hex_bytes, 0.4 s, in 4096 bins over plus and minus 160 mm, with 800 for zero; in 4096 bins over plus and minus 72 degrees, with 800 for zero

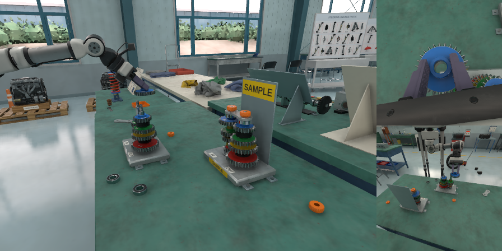R -184 138 852, 61 70 36, 52 -1 -85, 33. Base. Camera 389, -1 35 94, 100 3 0

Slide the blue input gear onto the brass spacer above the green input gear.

66D9356FF7BB7F484BFF8800800800
